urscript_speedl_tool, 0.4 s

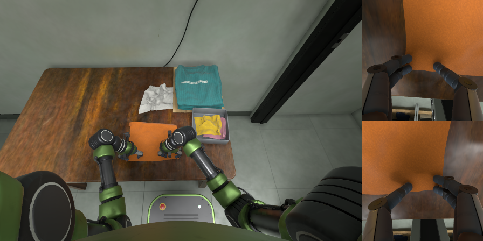R -53 843 274, 2 100 0, 99 -2 11, 39, tips 0 -28 145, 12 28 146, -12 28 147. L -253 842 265, -1 100 0, 100 1 2, 40, tips 0 29 145, 12 -28 146, -12 -28 147. Base. Head 0 60. Camera 860, 0 87 50, 100 0 0

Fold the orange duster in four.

speedl(in_tool([-0.001, -0.004, 0.002, 0.00, 0.00, 0.00]), a=5) # right
rq_move(192) # right
set_thumb([0.000, 0.012, -0.001]) # right
set_index([0.000, -0.013, 0.000]) # right
set_middle([0.000, -0.012, 0.000]) # right
speedl(in_tool([-0.001, 0.006, 0.001, 0.00, 0.00, 0.00]), a=5) # left
rq_move(193) # left
set_thumb([0.000, -0.014, 0.001]) # left
set_index([0.000, 0.014, 0.000]) # left
set_middle([0.000, 0.017, 0.001]) # left
set_base([0.000, 0.000, 0.000])
set_head([0.00, 0.00])
